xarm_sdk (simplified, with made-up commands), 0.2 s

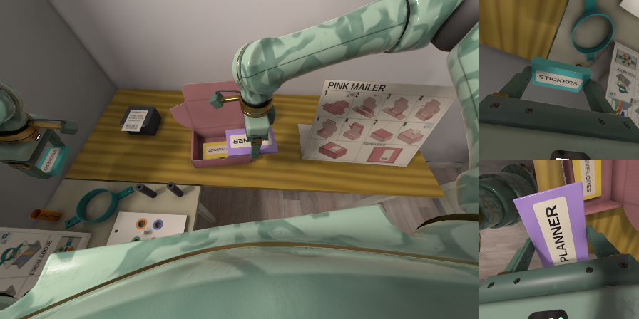R 379 -80 1002, 0 0 -100, 100 -4 0, 88. L 399 473 992, 0 37 -93, -100 3 1, 89. Base. Head -8 62. Camera 124 -8 1377, 46 -7 -88, -14 -99 0
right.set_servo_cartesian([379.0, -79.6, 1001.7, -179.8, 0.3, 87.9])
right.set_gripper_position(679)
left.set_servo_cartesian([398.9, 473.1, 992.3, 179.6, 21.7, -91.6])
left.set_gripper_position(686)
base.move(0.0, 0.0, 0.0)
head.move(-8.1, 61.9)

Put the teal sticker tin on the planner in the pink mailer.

right.set_servo_cartesian([412.8, -47.1, 973.7, -180.3, -0.1, 87.9])
right.set_gripper_position(617)
left.set_servo_cartesian([406.8, 432.7, 982.0, 179.7, 21.6, -91.6])
left.set_gripper_position(626)
base.move(-0.1, -0.1, 0.0)
